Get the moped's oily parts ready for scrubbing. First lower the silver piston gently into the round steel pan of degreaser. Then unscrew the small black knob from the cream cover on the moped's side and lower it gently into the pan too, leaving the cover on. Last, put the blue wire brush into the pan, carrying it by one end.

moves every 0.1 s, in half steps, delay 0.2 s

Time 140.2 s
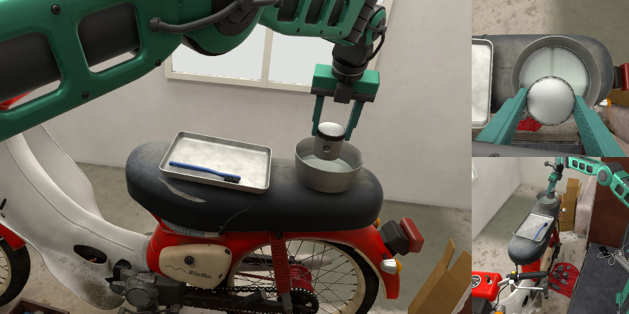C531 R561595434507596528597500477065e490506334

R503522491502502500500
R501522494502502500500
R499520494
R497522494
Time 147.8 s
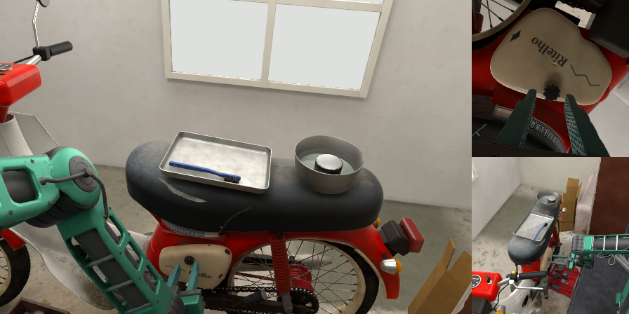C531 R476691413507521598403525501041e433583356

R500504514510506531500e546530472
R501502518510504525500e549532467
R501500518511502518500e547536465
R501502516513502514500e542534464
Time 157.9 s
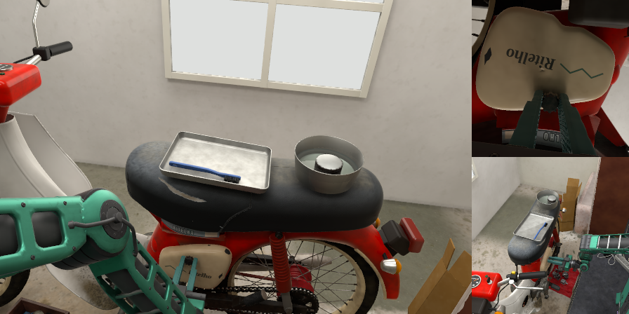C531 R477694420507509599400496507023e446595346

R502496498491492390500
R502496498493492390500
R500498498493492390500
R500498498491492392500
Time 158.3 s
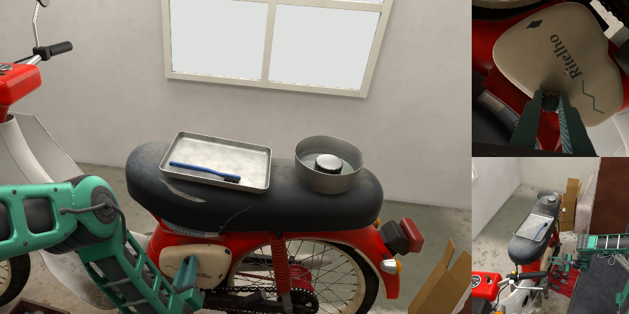C531 R477694420508509599421561500023e442591350

R500498498491492394500
R500498498491492392500
R500500498491492392500
R500500498491492392500
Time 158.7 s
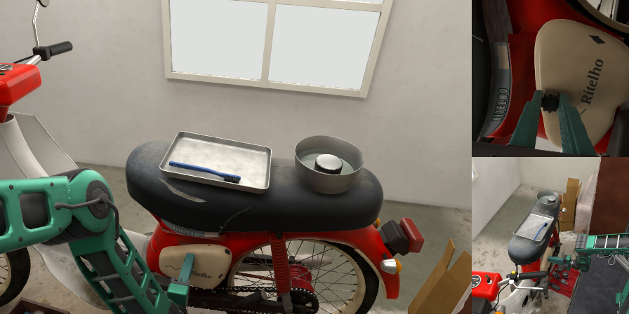C531 R477693420509508599491599492023e439589352

R500502498491492390500
R500502498491492392500
R500502498491492392500e484540480
R500502498491492392500
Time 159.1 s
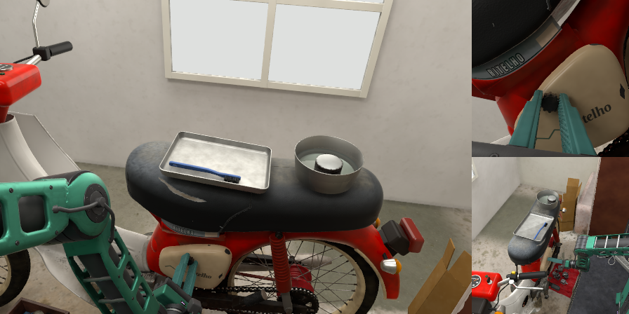C531 R477693420509507599574566489023e438590352

R502504498491492394500e486536480
R502504498491492392500e489526486
R502504498491492390500e490522488
R504504497491492390500e490522490
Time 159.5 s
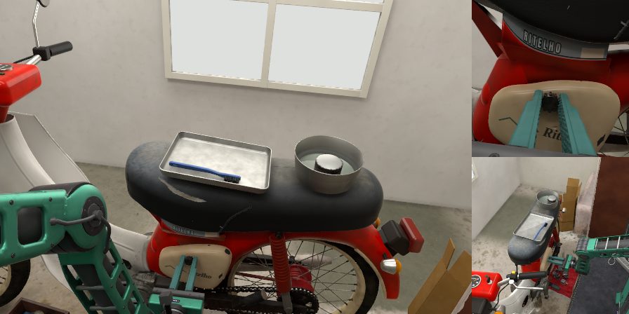C531 R477693420508506600599491493023e437594350

R504504497491492390500e490520490
R504502497491494390500e490520490
R506502497491494392500e490520490
R506502497491492392500e490518492
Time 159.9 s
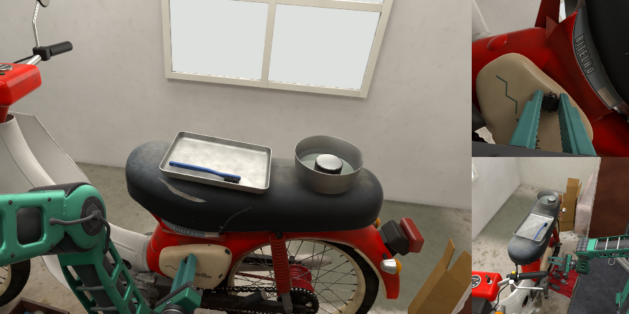C531 R476693420507506600560420501023e436594349

R506502497491494394500e490516492
R506500497491494394500e490516492
R506500499491494390500e490518492
R506500499493494392500e490516492
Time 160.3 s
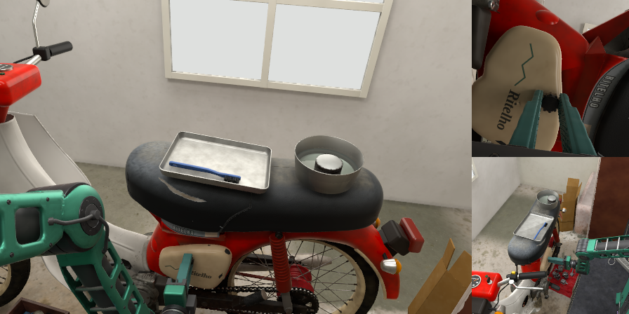C531 R476693420506507600483402508023e435594350

R506498499491494394500e490516492
R506498499491494392500e490516492
R504498499493492390500e492518491
R504496499493492392500e490516492
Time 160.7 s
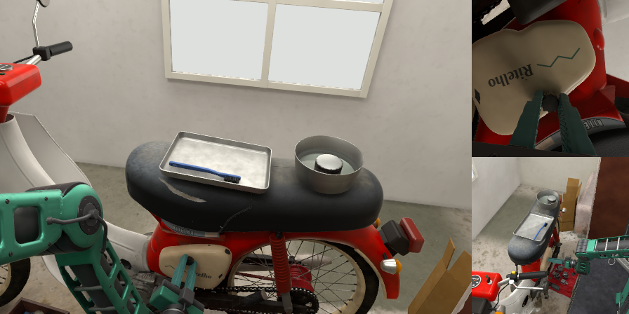C531 R476694420506509599423437510023e435594350

R502496498492494400500e490516492
R501496492495496436500e492516491
R500496486500498478500e496516491
hold
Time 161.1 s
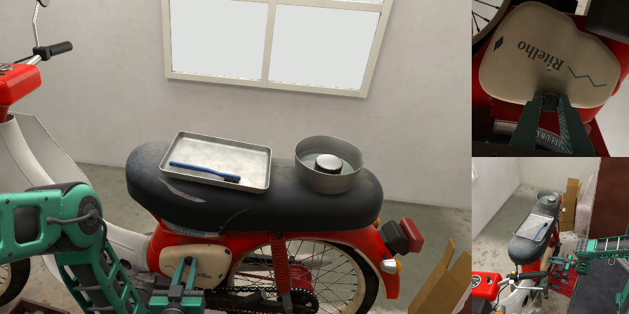C531 R477694420508510599402519506023e435594350

R499496494500500500500
hold
hold
R500496490497500505500
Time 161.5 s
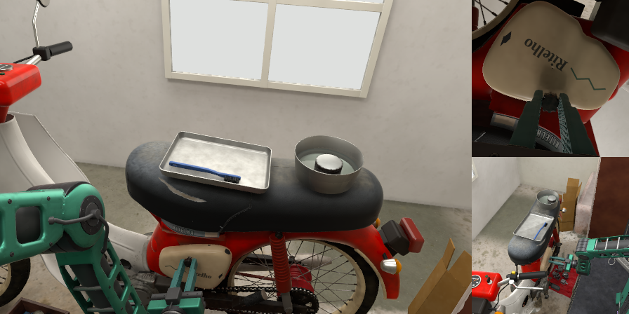C531 R477693418507509599403523505023e436594350

R500494478491502508500
R500490464486504513500
R499484451483508517500
R504470453483514519500
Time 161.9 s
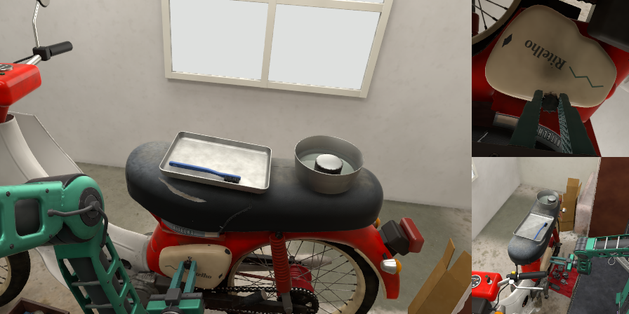C531 R477693415508514599402519505023e435591351

R509454460483520519500
R516428477485526521500
R522402488488532522500
R527388493488534524500
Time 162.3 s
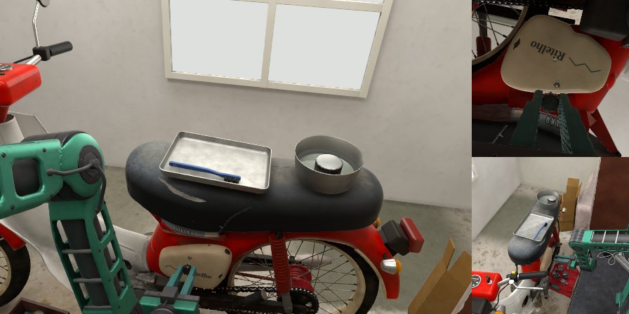C531 R478686406516529594401506515023e435576359

R529382493488538526500
R527382493488540526500e484334515
R529380493488542526500e480328502
R527380491491542528500e468330490
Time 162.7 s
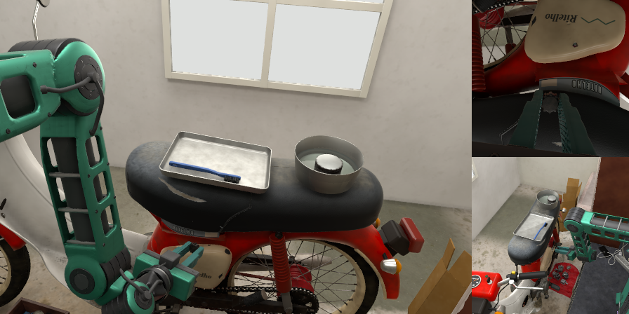C531 R483662404534541585409490541023e437543366

R523384492491540528500e473336472
R523382494493540528500e490334455
R523382492493540530500e499342439
R525382493495540529500e506356430
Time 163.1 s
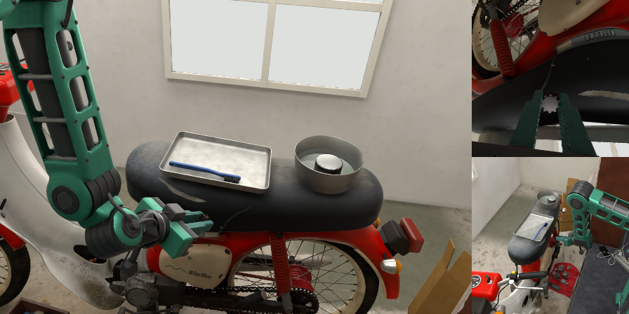C531 R489637403547555569429477567023e435504363

R526384497499538529500
R538386506501538528500
R551394515501538526500
R568410530503538528500
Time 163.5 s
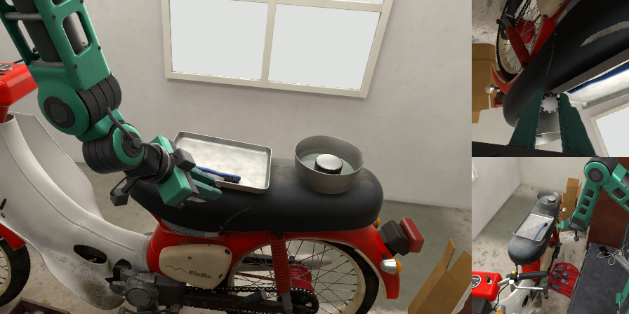C531 R494613402552567553457466584023e435469347

R579432543505536528500
R588460551507534527500
R594478558507534527500
R597492564507532529500
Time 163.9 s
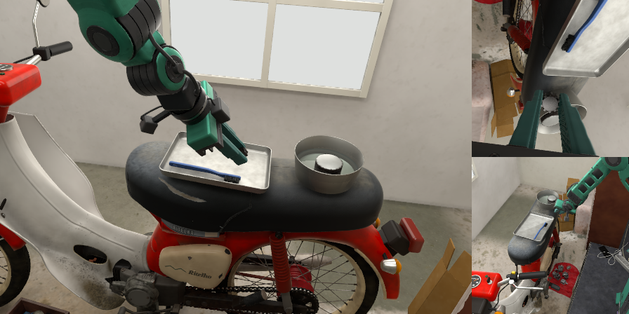C531 R510595410550576541490458590023e440454333

R595498566509530529500
R595500566511530528500e587590531
R593502567513528526500e588600529
R593508565514526524500
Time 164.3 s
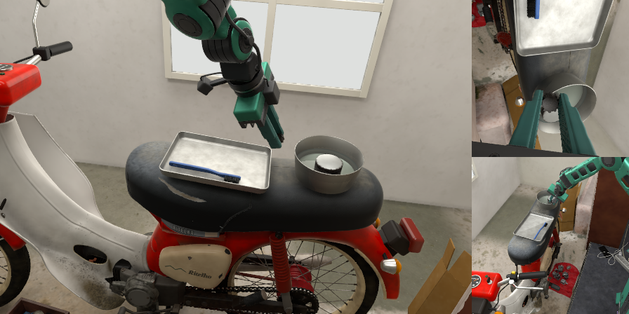C531 R530594424542584534521455587023e453463335

R584516562514522524500
R573524554514522524500
R556532543514522522500
R535526528514520520500
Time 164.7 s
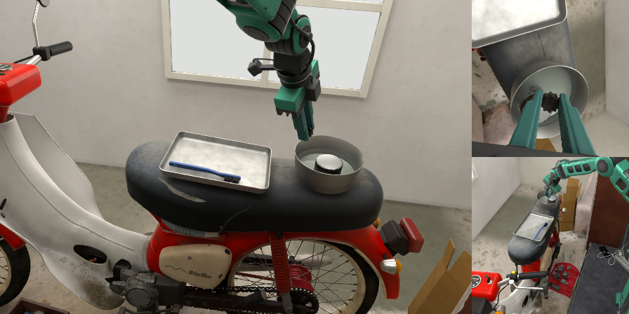C531 R549597438532588534546454576023e471481338

R519516515512516520500
R507502505506508511500
hold
R498496498502502500500
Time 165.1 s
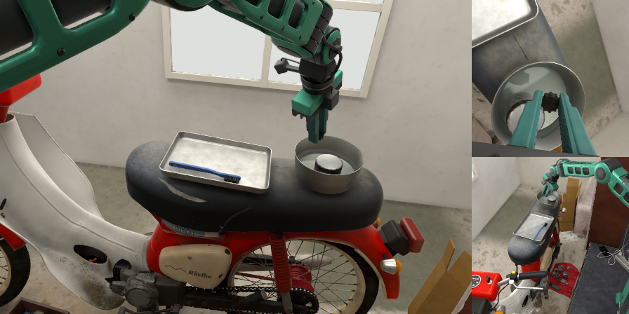C531 R557602444523590538562457565023e483498338

hold
R499498496500500500500
hold
hold
hold
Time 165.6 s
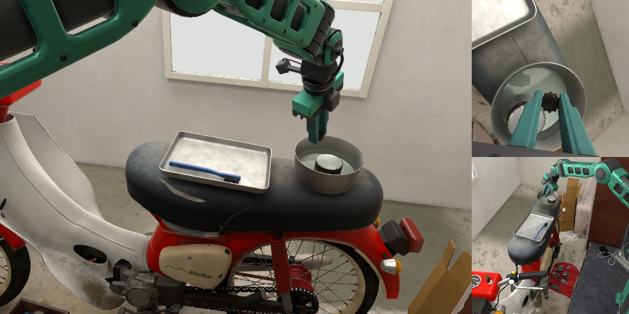C531 R556602444523590538563457564023e483499338

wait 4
R500506498
R500518500
R503536506498500498500
R506548509497500496500
R504548509
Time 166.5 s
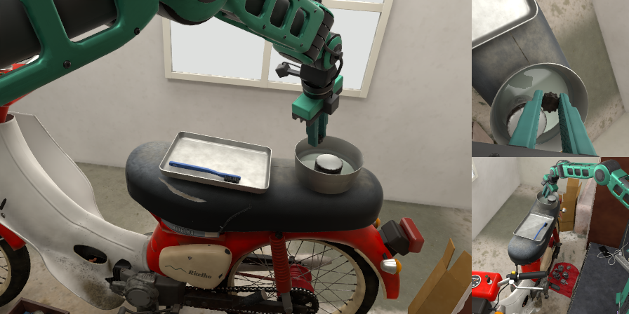C531 R557604444523590538563457565023e484501338

R503534504
R502524502
R502524500500498498500
R502522500
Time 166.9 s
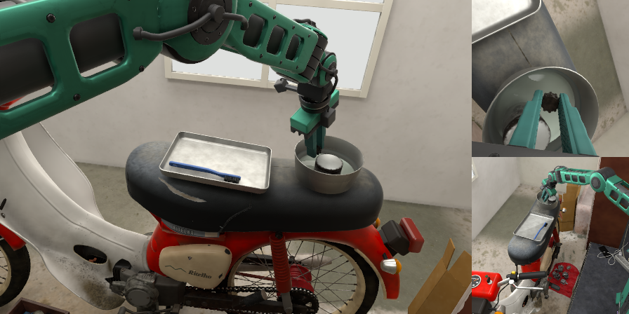C531 R558615447524590536562457565023e483511342

R502522500
R502520502
R500522500
R500518498
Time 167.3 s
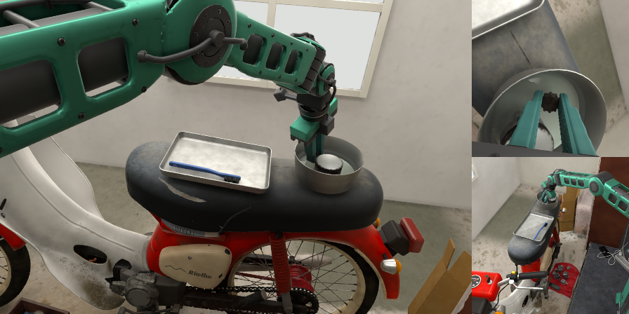C531 R559620448524590536561457566023e484517343

R500514498
R500512498
R499512496500500500512
hold
